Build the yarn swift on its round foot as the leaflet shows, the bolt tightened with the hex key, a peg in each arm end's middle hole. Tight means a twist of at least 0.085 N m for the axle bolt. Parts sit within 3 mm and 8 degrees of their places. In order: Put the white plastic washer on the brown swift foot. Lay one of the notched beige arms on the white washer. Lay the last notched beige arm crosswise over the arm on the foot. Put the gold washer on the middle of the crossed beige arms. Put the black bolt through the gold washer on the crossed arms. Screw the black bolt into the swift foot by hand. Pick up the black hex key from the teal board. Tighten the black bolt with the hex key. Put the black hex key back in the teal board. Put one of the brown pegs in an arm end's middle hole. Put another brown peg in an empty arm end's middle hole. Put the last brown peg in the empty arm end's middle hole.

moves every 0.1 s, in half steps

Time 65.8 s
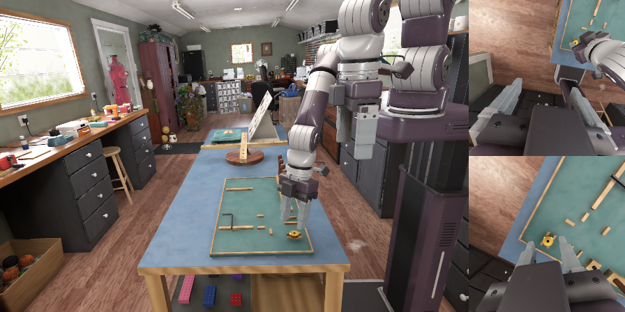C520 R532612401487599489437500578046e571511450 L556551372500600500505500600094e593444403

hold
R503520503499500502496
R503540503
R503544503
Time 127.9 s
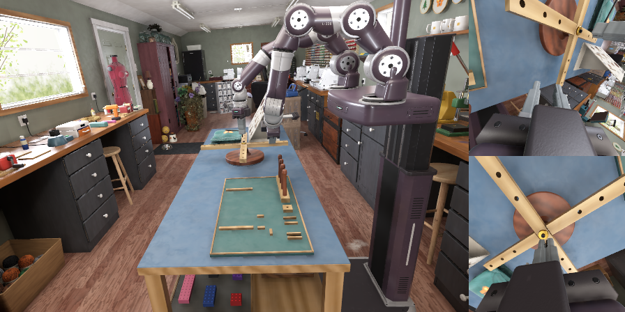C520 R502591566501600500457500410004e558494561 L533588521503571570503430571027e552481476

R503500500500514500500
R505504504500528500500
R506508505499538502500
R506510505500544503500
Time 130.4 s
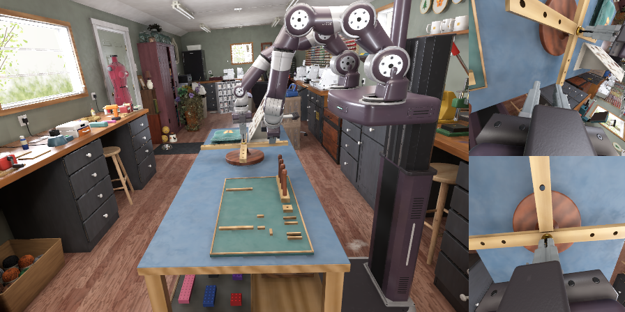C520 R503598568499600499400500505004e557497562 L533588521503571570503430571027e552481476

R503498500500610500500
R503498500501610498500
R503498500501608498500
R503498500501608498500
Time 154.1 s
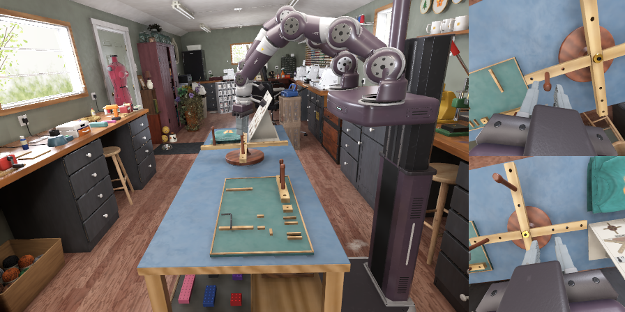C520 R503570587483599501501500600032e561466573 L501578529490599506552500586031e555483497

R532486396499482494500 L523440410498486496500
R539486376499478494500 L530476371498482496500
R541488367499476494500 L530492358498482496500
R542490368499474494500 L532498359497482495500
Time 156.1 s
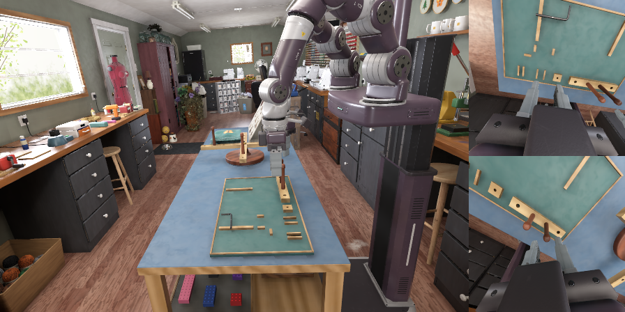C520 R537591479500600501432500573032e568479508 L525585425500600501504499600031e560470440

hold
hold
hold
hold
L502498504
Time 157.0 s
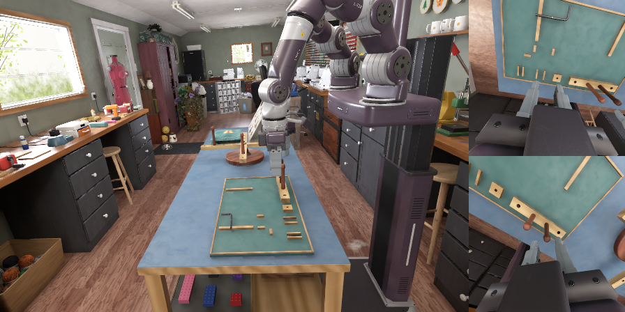C520 R537591479500600500432500573032e568479508 L524585426500600500504500600031e560470440

R503524503
R503552503499502502500
R503572503
R502574501
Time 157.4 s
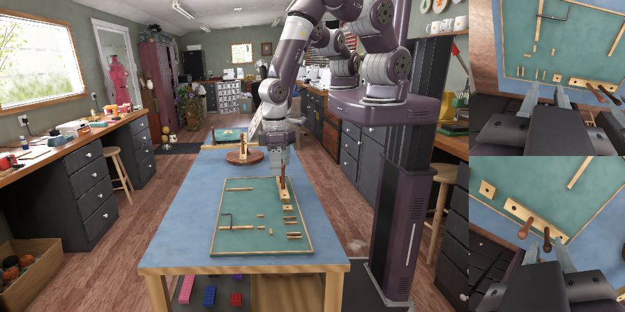C520 R537602479500600500432500574032e566485506 L524585426500600500504500600031e560470440

R503562503
R503544503
R503522503
hold
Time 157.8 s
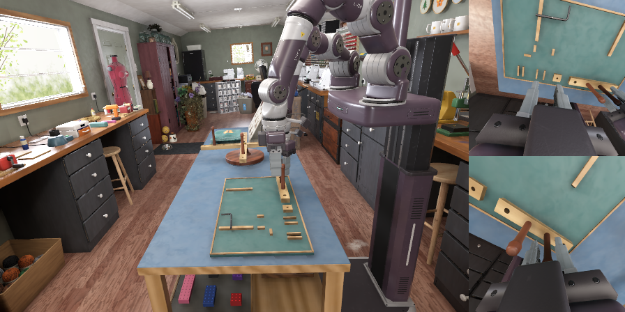C520 R537610479500600500432500574032e563493504 L524585426500600500504500600031e560470440

R502498501499500502500
hold
R502498501499500502468
hold
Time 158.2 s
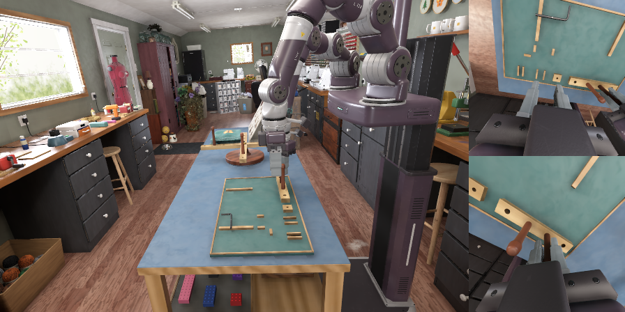C520 R537610479499600499432500574015e563493504 L524585426500600500504500600031e560470440

hold
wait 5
R502500504
hold
hold
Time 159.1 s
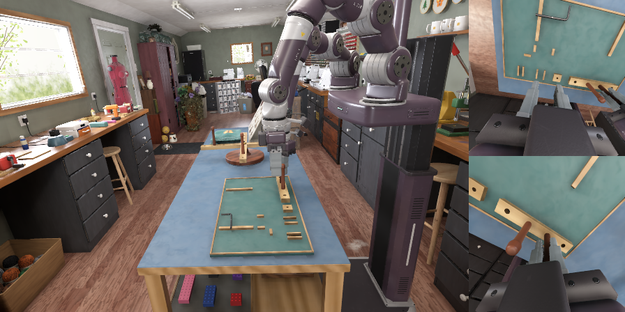C520 R537610479499600499432500574014e563493504 L524585426500600500504500600031e560470440

hold
R503482503
R502464504 L503496505
R498448514500502500500 L509492523
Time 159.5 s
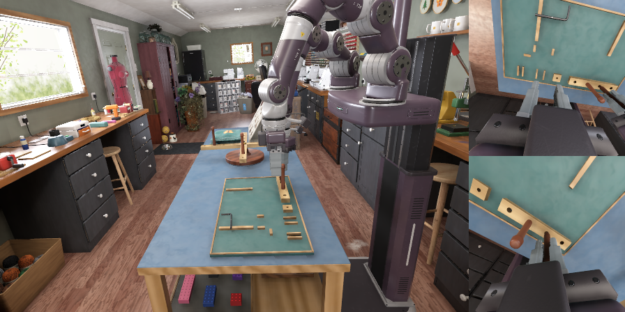C520 R536606480499600499433500574014e564490505 L525585426500600500504500600031e560470440

R494440532501504498500 L517486545
R486436564500510500500 L526480574499502502500
R479436597500514500500 L531480597500504503500
R475436614501518498500 L534490609500504503500
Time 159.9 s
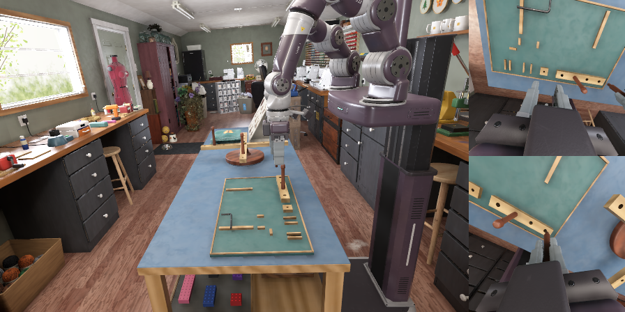C520 R533593495499600498438501579014e564478515 L529582442498600500506500600031e563465449

R474438619501518498500 L535506610
R472448620503518500500 L535526602502502501500
R471456625503520500500 L532540592503502503500
R472466627503520500500 L525540570503502503500
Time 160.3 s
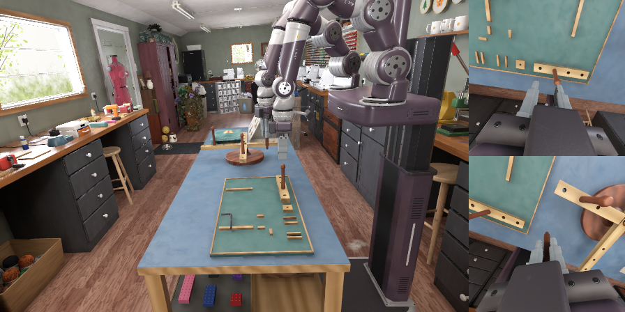C520 R526583520499600498450501587014e563468532 L535588462497600500507501600031e563465461

R470476629503518500500 L519530549
R470486629503518500500 L512516526502502501500
R469492631503518500500 L505504509
R471496632503518500500
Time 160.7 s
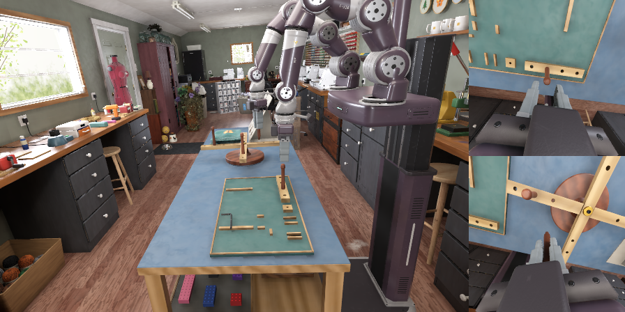C520 R520580546500600499461501592014e560466548 L537591467496600500508500600031e561468465

R471500632503518500500
R471504632503520500500
R469506633502520501500
R469506631503518503500
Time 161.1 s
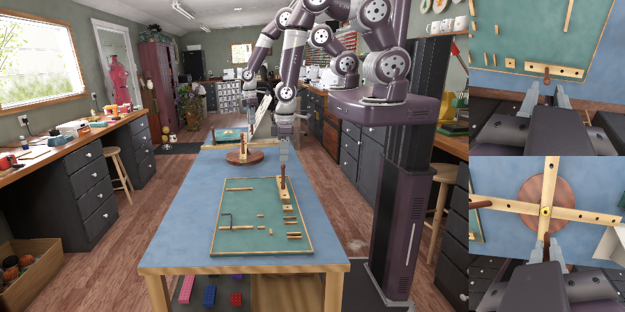C520 R513581574500600499474501597014e557470564 L537591467496600501508500600031e561468465

R469508631504518501500
R470510629503518500500
R473510623503518500500
R478508599502514501500
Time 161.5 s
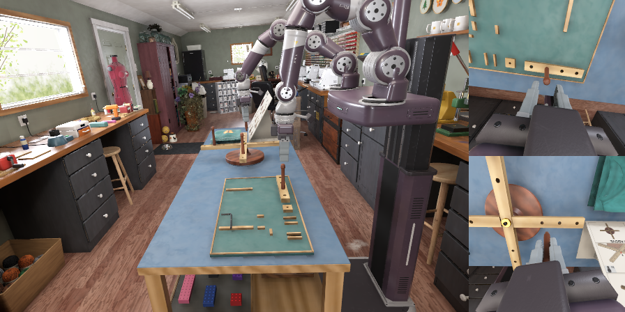C520 R507583599501600500486501599014e555478579 L537591467496600500508500600031e561468465

R484506572503510503500
R492502538
R498500512502502501500
hold
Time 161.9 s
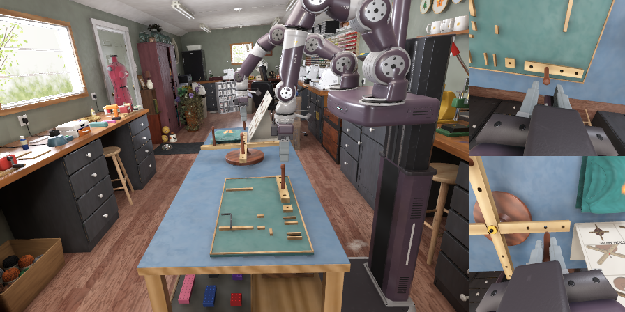C520 R505584606500600500490500599014e554482584 L537591467496600500508500600031e561468465

hold
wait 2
R501498498 L501500498
R501498496
hold
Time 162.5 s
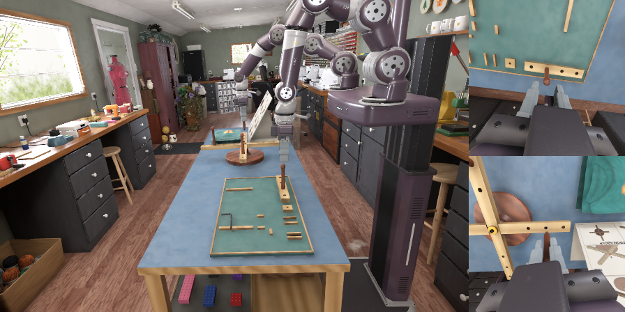C520 R505584606500600500490500599014e554483584 L537591467496600500508500600031e561468465

hold
hold
R501510498 L501524498
R501524498 L498552499
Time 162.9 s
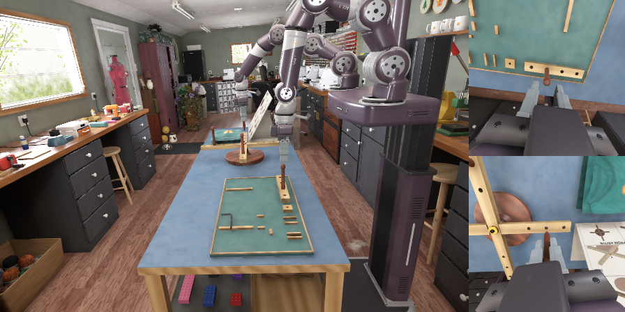C520 R505585606500600500490500599014e554483584 L537593467496600500508500600031e560469465

R500532497 L498574499
R500528497 L498576499
R500516497 L501562498
Re496506502 L501542498e489542501
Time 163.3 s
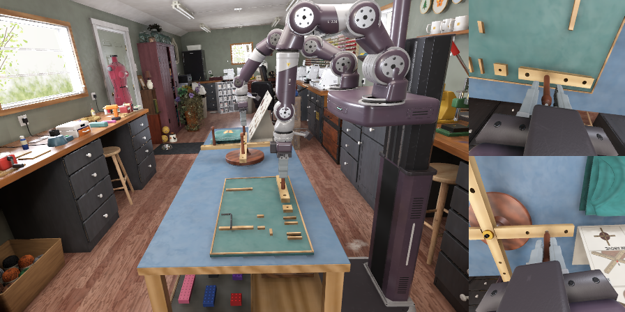C520 R504591605500600500490500599014e552487585 L536608467497600500508500600031e552482466

L503522500e497524500
L504506498e500508503
Le500502500
hold
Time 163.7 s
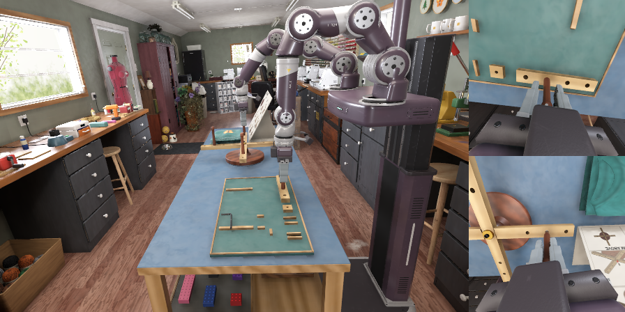C520 R505590605500600500490500599014e552487585 L536610467496600500508500600031e552485466

L501498498500500500468
L501498498
hold
hold
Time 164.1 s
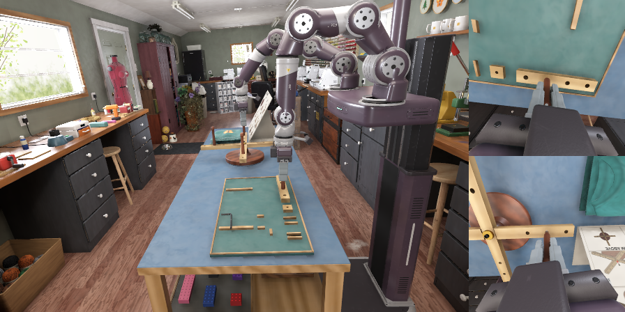C520 R504591605500600500490500599014e552487585 L536610467496600500508500600015e552485466

hold
R501502498
R501508498
R501512498
R501514498
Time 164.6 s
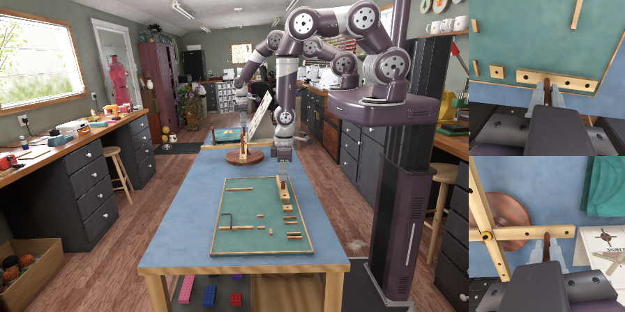C520 R504592605500600500490500599014e552488585 L536610467497600500508500600015e552485466

R501514498
R503514497
R504510498
hold
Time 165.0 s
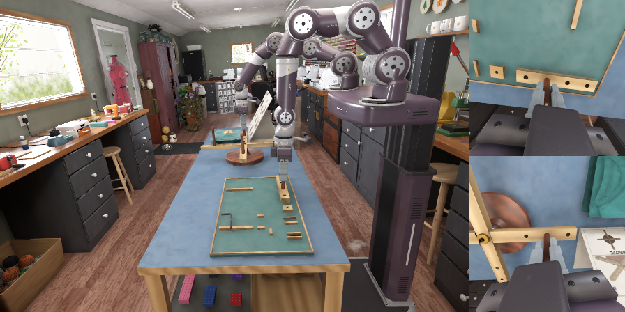C520 R504595605500600500490500599014e551491585 L536610467497600500508500600015e552485466

hold
R501498498
R501498498500500500536
hold
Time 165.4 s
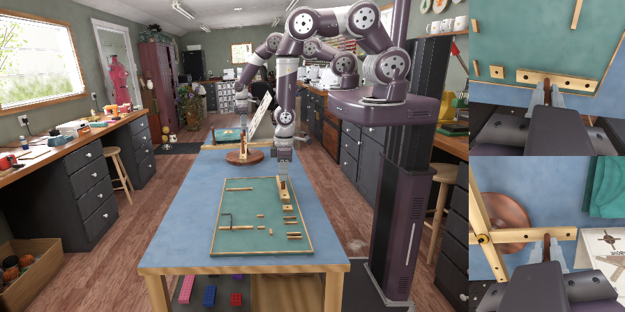C520 R504596605500600500490500599032e551491585 L536610467496600500508500600015e552485466

hold
hold
R501494498 L501496498
R501472498 L501484498
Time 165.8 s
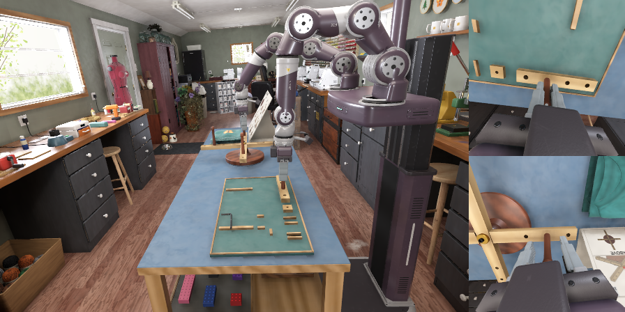C520 R504595605500600500490500599050e551491585 L536610467497600500508500600015e552485466

R503446500 L502466501
R506414499 L502450510
R512392502500504500500 L504440524500504500500
R526382509502516504500 L505432556500508500500
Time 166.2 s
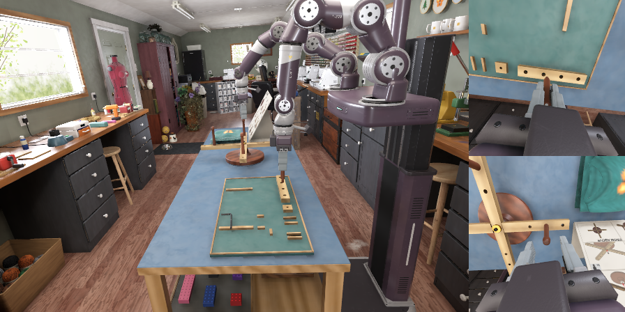C520 R505577606499600501492499600050e556480583 L536600471496600500510500599015e556477468

R547386516501530508500 L505428588500510500500
R563392524499540510500 L508428609501512498500
R572402532499542510500e545450499 L509434617503514497500e531454565
R581436544501540508500e571442502 L511448621503514497500
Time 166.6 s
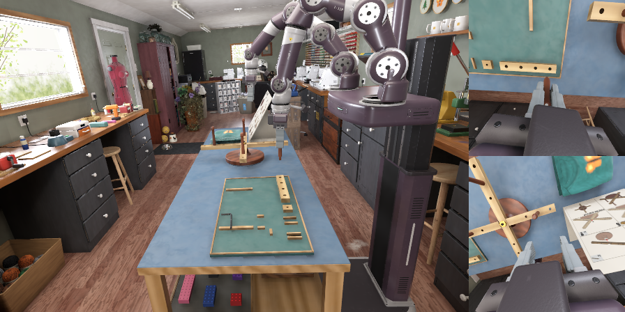C520 R518556612492600502519499598050e571462582 L537585493496600500519501598015e565466480

R580470554502538510500e561458512 L510462625503514497500
R562500554502532507500e536482520 L507476629503514500500
R538514545502522504500e513504522 L509488633503514500500
R516514524502512501500e501508514 L510496631503512500500
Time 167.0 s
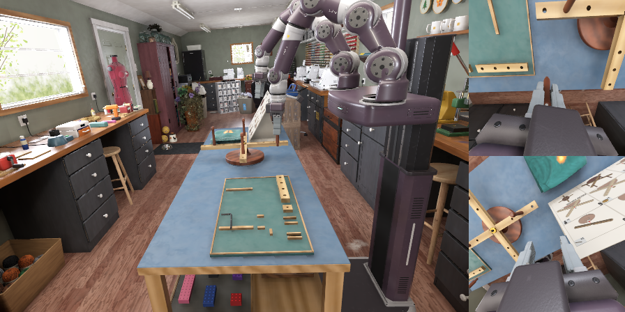C520 R529557622487599505538500593050e579457585 L538581519497600500528501596015e570465494

R506504508e498504506 L510502631504512498500
Re499500502 L510506631504514498500
R503496497 L510508631503514500500
L511512627503514500500
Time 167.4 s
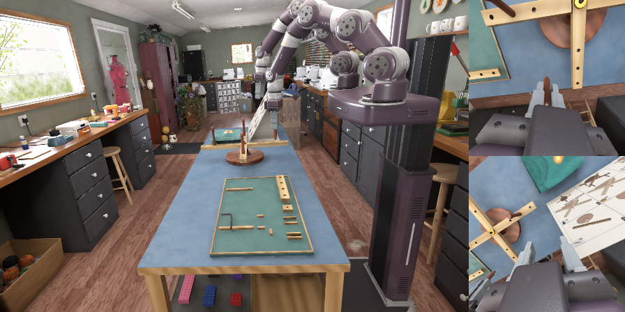C520 R529557623487599506539500592050e579457586 L539582546498600500536500593015e572473508

L512514620503512500500
L509512599503510500500
L508508569
L505504535503504500500
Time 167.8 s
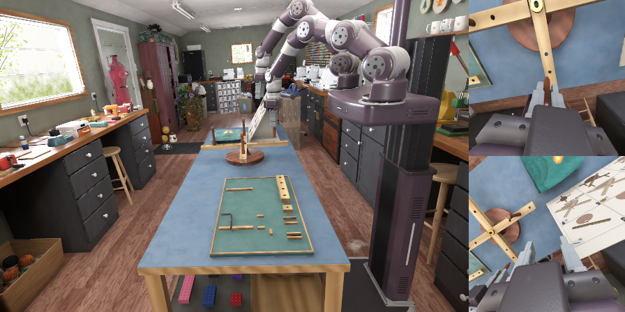C520 R529557623487599506539500592050e579457586 L541584565498600501542500591015e574484519

hold
L503500500
hold
L501500498
